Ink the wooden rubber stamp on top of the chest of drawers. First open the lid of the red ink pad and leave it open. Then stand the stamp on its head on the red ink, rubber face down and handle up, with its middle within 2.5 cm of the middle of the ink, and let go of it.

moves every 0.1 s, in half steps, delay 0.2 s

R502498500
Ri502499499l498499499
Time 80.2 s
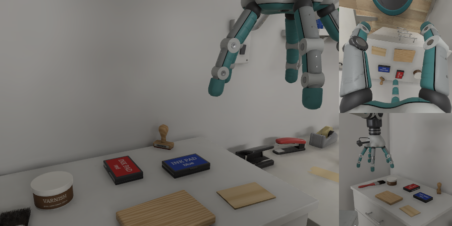C516 R539514342500600500404500529158t500410647i585472647m553573647r447573647l415472647e617442276

Ri510497495l490497495
Ri519494489l481494489
Ri518494489l482494489
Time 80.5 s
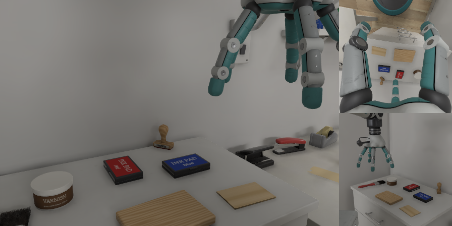C516 R539514342500600500404500529158t500410647i586472646m553573647r447573647l414472646e616442277

Ri516495489l484495489
Ri512496491l488496491
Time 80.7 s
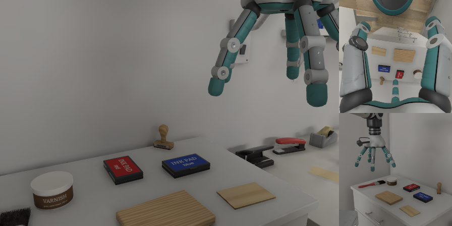C516 R539514342500600500404500529158t500410647i598468640m553573647r447573647l402468640e616442277

hold
hold
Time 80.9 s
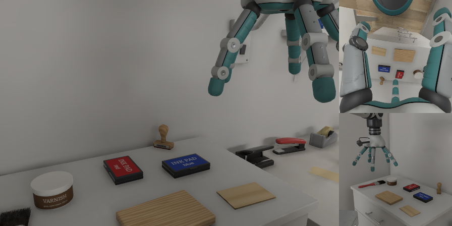C516 R539514342500600500404500529158t500410647i605466636m553573647r447573647l395466636e616442277

R500500502500502500500
R486504514500516504500t500504500m498497500r502497500
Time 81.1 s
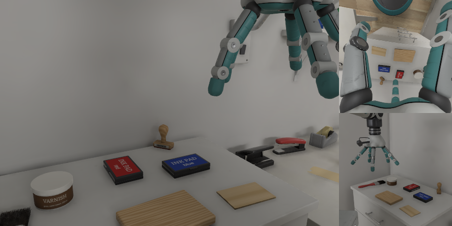C516 R539514342500600500404500529158t500410647i612463630m553573647r447573647l388463630e616442277

R469510533500534506500t500507500m496494500r504494500
R452516553498554504500t500510500m494492500r506492500
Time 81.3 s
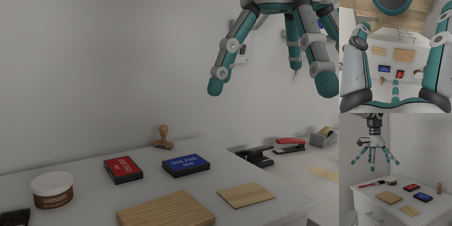C516 R538514343500600500405500531158t500410647i613463629m553573647r447573647l387463629e616442277

R440520568496568502500t500510500m494492500r506492500
R434524572494572500500t500509500m494492500r506492500
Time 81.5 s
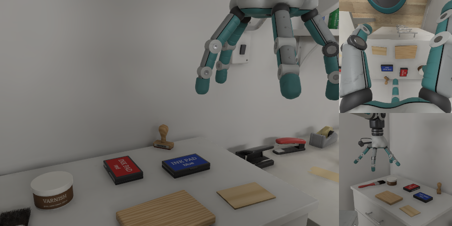C516 R534515347498600500411498545153t500416647i613463629m550568647r450568647l387463629e613442279

R434526572494572502500t500507500m494491500r506491500
R436526570496572504500t500505500m494491500r506491500
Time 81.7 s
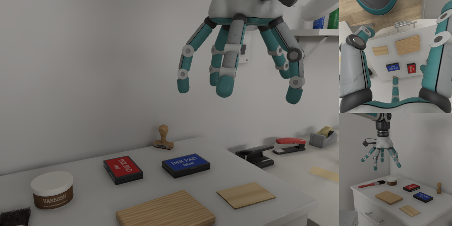C516 R528517353498600499422499562143t500421647i613463629m547564647r453564647l387463629e606444286

R436528570498574504500t500505500m494491500r506491500
R436530568500574506500t500506500m493491500r507491500
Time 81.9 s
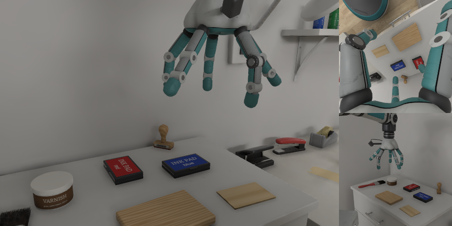C516 R519521363497600497447501585128t500427647i613463629m542558647r458558647l387463629e598447294

R436532568500572506500t500507500m494492500r506492500
R438534566502572506500t500508500m497497500r503497500
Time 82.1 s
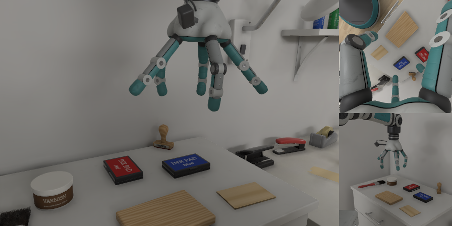C516 R512524371495600497473502596118t500430647i613463629m539553647r461553647l387463629e591450301

R438538566502574506500t500508500m498498500r502498500
R438542564502574506500t500497500
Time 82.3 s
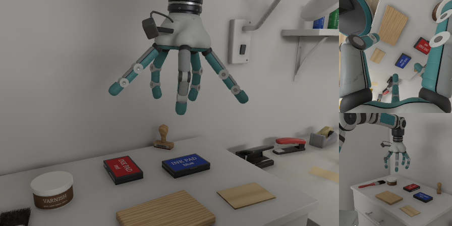C516 R505528379493600499500501600107t500434647i613463629m535548647r465548647l387463629e585455307

R438546562502572506500t500505500i499501501m494492499r506492499l501501501
R440550560504572506500t500499500i500500499m500499500r500499500l500500499
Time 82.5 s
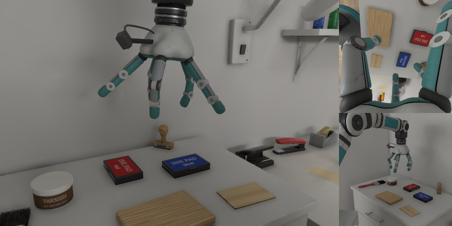C516 R500531384491600501521501598104t500438647i613463629m534548647r466548647l387463629e579461313

R442554558504572506500t500504500i500500499l500500499
R446560554504572504500m501501500r499501500
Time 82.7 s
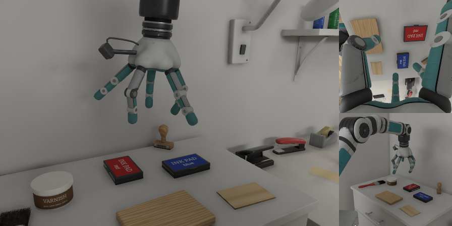C516 R491538394490599504553501585097t500439647i612464630m532544647r468544647l388464630e573468319

R451568549506566504500t500504500m501501500r499502500
R457578541506540504500i500500501l500500501
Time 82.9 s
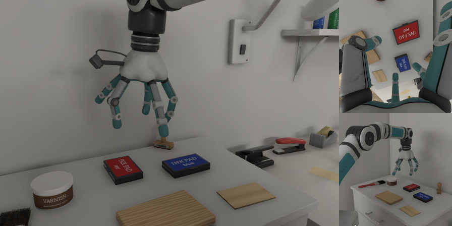C516 R486543399490599507569502572098t500439647i612464630m533545647r467545647l388464630e567477324

R467580533504514504500
R479574523i500500501l500500501
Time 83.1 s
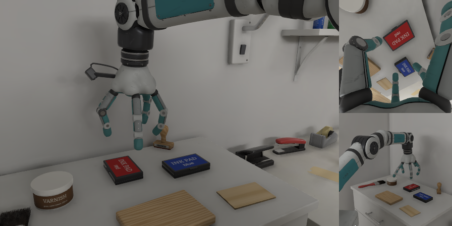C516 R480553406492599512587501549098t500442647i612464629m533545647r467545647l388464629e561488328

R488560512m500501500
R496540502
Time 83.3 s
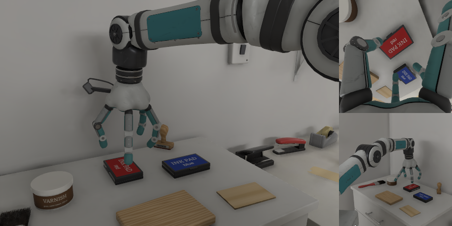C516 R476562409492599512589502546098t500443647i613463629m533545647r467546647l387463629e557498331

R500522498500500498500i501500499l499500499
R502508496
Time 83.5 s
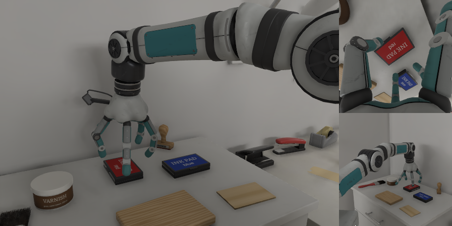C516 R475568411491599513589502546098t500443647i612464630m533546647r466546647l388464630e556504333

R504506496
R504498496i502499498
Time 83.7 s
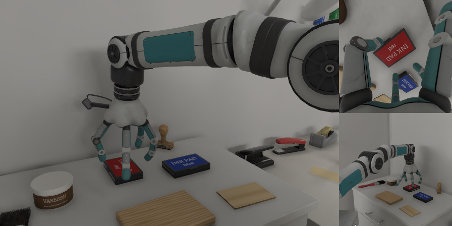C516 R475570411492599512589501546098t500443647i612464630m533546647r466546647l388464630e555507333

Rl498499498
hold
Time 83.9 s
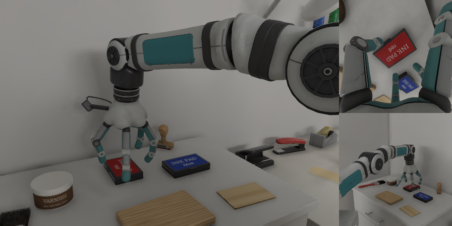C516 R475571411493599512589501546098t500443647i611464631m533546647r466546647l389464631e555508334

Ri500500499
hold
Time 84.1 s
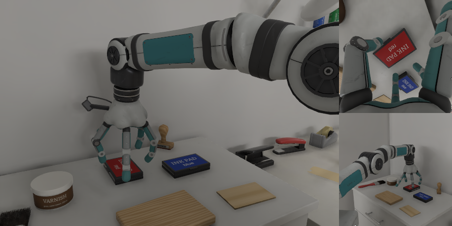C516 R475571411493599512589501546098t500443647i613463629m533546647r466546647l388464630e555508333

hold
R504496496
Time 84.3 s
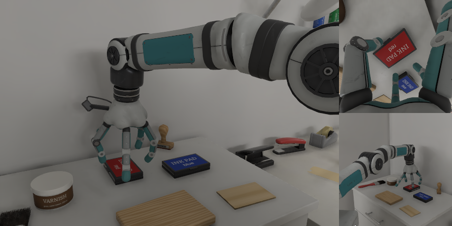C516 R475571411493599512589501546098t500443647i613463629m533546647r466546647l387463629e555508333

R506496492i500500501
R506496492
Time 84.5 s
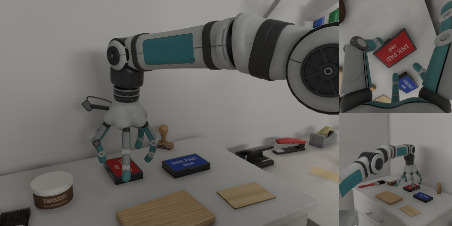C516 R475571411493599512589501546098t500443647i612464629m533546647r466546647l387463629e555508333

Ri500500501
hold
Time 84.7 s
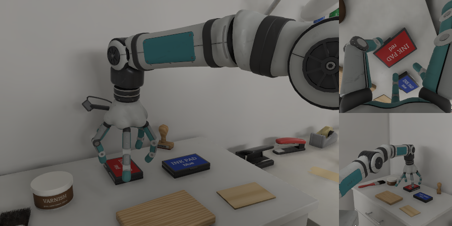C516 R475571410492599512589501546098t500443647i613463629m533546647r466546647l387463629e555506333

hold
R500516500500498500500i501500499r500499500
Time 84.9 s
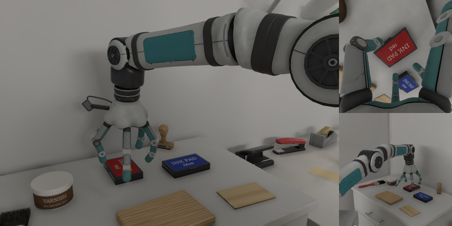C516 R475571410492599512589501546098t500443647i613463629m533546647r466546647l387463629e556505333

R498536500t500502500m499498500r501499500
R500542498t500501500m500499500r500499500l501500500
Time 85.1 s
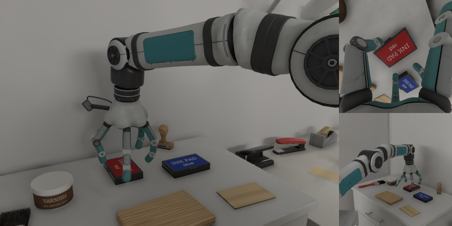C516 R475571410492599512588501547098t500443647i612464630m533546647r466546647l387463629e555505333

R500528498500500500500t500504499i500500499m498497499r502497499l502501501
R502516496t500501500i501499498m499499500r501499500l501500500
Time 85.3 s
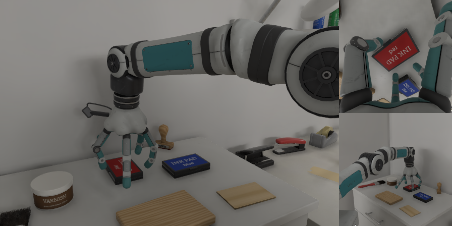C516 R475576411493599512588501547097t500444647i611464631m533546647r467546647l387463629e555509334

R504508496t500504500i502499498m497497500r503497500l498499498
R504500496500500500500t500506500m496495500r504495500
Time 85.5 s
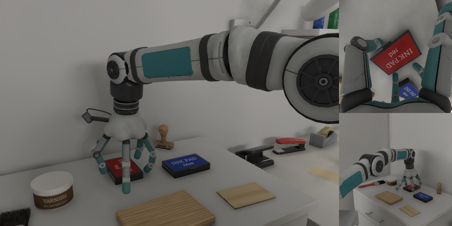C516 R475578411493599512588501547095t500444647i611464631m533545647r467545647l389464631e554510334

Rt500510500m494492500r506492500
Rt500501500m499498500r501498500
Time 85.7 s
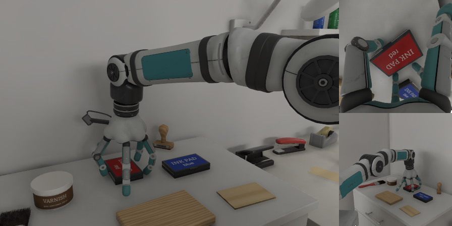C516 R475580411493599512588501547091t500447647i610464632m531543647r469544647l391464633e554511334

Rt500503499i501500499m499498500r501498500l498500498
Rt500507498i498501502m497495499r503496499l501501501
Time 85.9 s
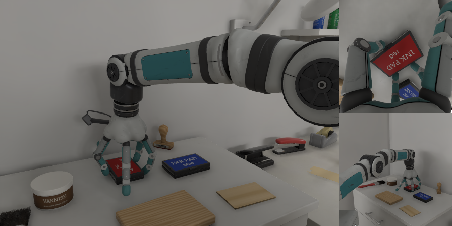C516 R475580411493599512588501547083t500451647i611464631m529540647r471541647l390464632e554511334

Rt500510498i494502505m496494499r504494499l505502504
R504498496498500502500i492502506l506502505
R504496498494500510500t500510498i493502506m496492498r504492498l506502504
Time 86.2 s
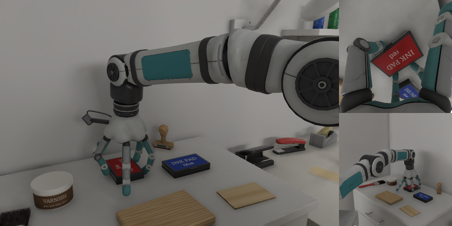C516 R475580411493599512588501547082t500451647i611464631m528540647r471540647l390464632e554511334

R506492498491500518500i494502505l503501502
R508490500487500524500i494502504l501500501
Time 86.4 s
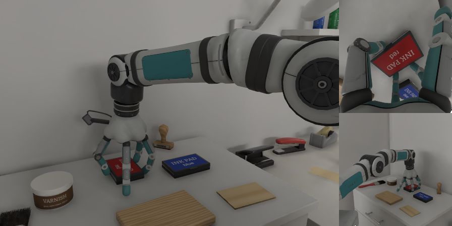C516 R475580411492599511588501547081t500452646i606465635m528540647r472540647l396466637e554511334

R508490500485500528500i496502503r503493499
R510490502483500531500
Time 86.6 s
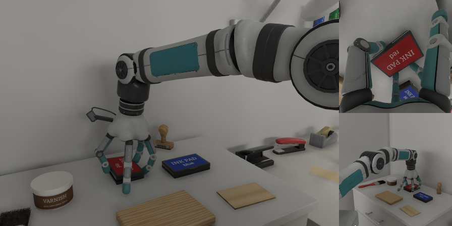C516 R475579411484598507588511547080t500452646i602467638m527539646r473539646l402468641e557507335

R508490500485500528500i497501502m497493499l499500499
R506494500490500516500
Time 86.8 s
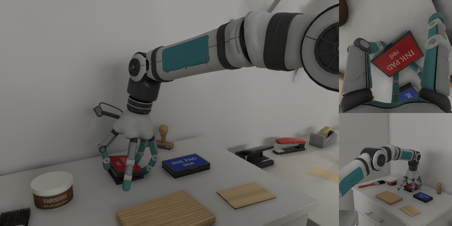C516 R475578411473596501586523546079t500452646i599468640m527539646r473539646l401468641e560502336

hold
R500498496500500502500
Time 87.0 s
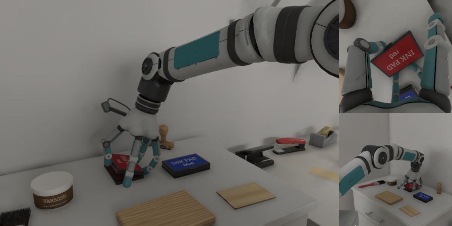C516 R476577411464593496583534544080t500452646i598468641m527539646r473539646l401468641e564498337

Rr502492499
hold
